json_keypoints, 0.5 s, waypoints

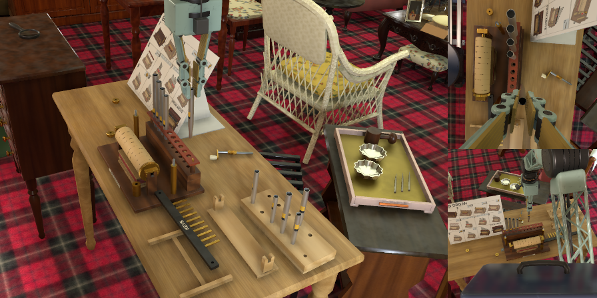R 818 -14 1056, 1 -1 -100, 100 -8 1, 14. Camera 295 -1013 1648, 44 69 -57, 86 -50 7
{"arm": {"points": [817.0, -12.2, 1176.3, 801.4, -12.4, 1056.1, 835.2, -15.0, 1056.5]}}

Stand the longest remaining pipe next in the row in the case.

{"arm": {"points": [786.6, 50.3, 1170.2, 770.8, 50.3, 1050.3, 801.3, 50.0, 1050.1]}}
